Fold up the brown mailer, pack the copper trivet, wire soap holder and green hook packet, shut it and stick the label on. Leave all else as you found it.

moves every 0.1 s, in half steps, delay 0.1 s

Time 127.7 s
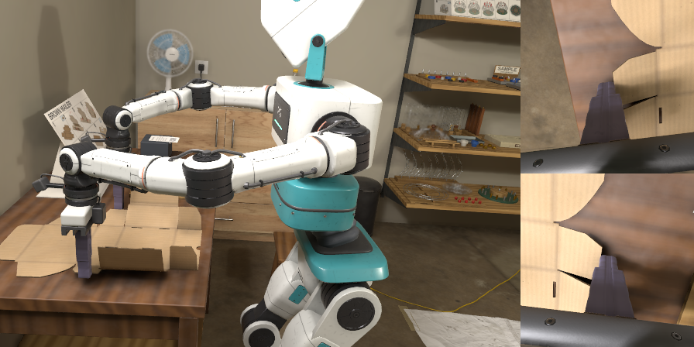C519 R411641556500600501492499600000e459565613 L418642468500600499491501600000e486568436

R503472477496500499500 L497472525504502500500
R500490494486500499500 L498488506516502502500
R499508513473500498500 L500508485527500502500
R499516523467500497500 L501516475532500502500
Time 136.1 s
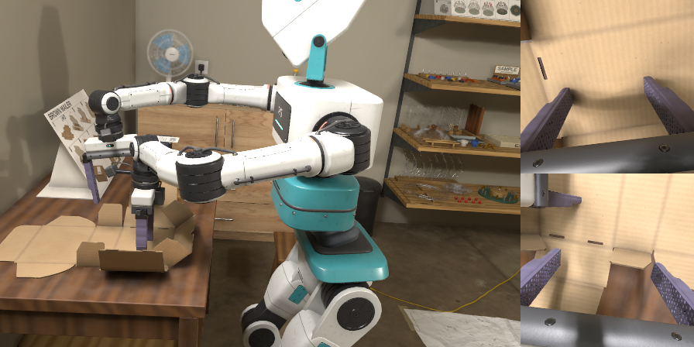C519 R418628540518598502402518492125e457559595 L441647509500600500491500600099e481571446

R494548500501500492500
R496558500501500498500
R500554500
R506524502
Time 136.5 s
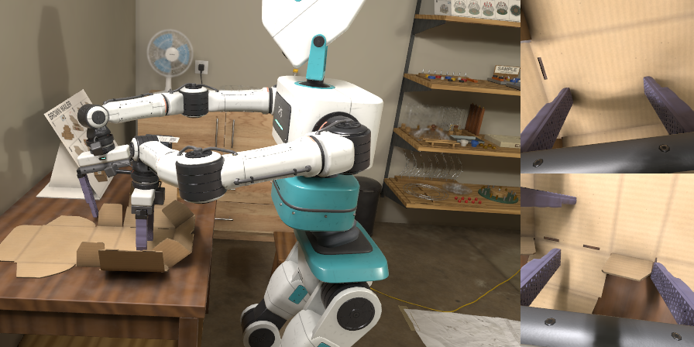C519 R417637539524597502403524492126e458565586 L441647509500600500491500600099e481571446

R510492502e498486516
R517478500
R522472500500500496500
R525472501500500494500
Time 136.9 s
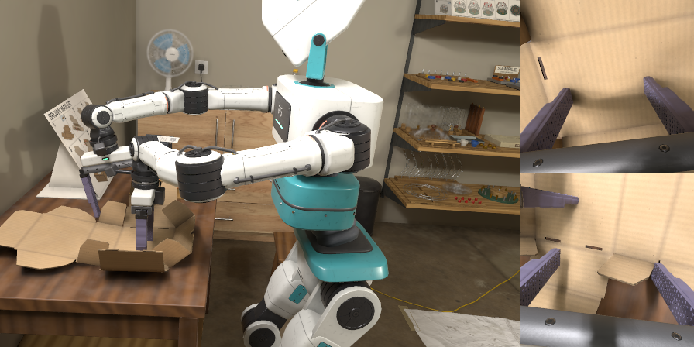C519 R419635540523597502403523492127e457564590 L441647509500600500492500600099e481571446

R532470502
R538474502501500498500
R544478502499500502500
R550486505499500502500
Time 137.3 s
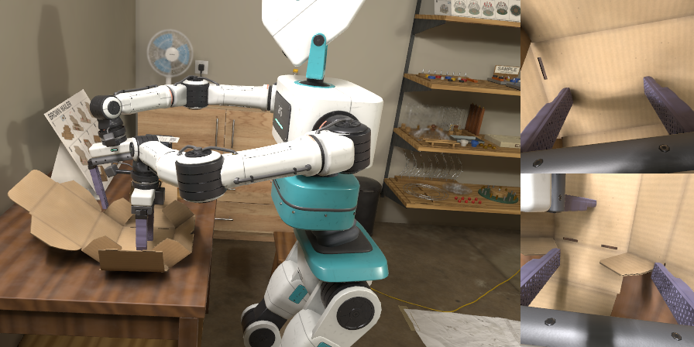C519 R425629540522598502403522492127e457561596 L441647509500600500492500600099e481571446

R552492505499500502500
R554500504
R554506504500500494500
R554510504502500490500e503500520
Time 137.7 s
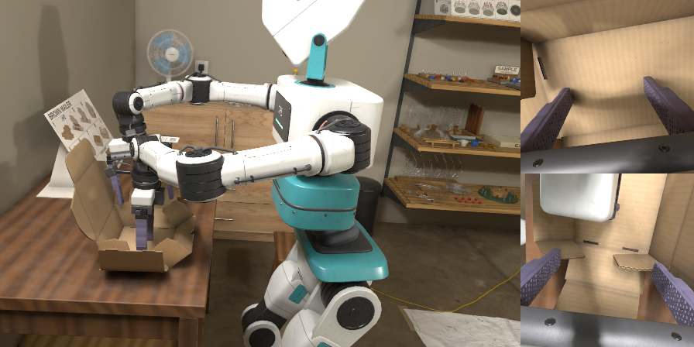C519 R436627541518598501402518492126e457559606 L441647509500600500492500600099e481571446

R550514505
R533514504
R518514503
R512512503500500489500
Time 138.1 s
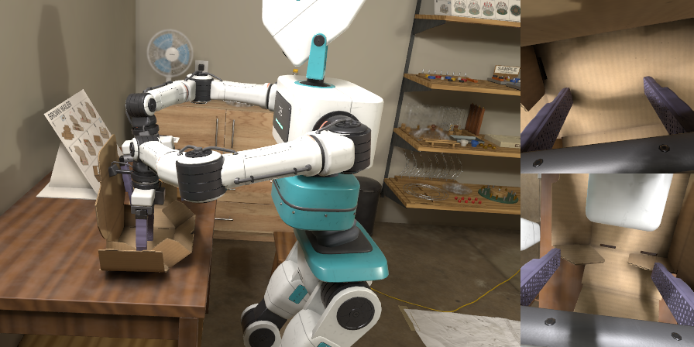C519 R443627541518598501402518492126e458559610 L441647509500600500492500600099e481571446

hold
hold
R509516504501498498500
R510520502501498509500
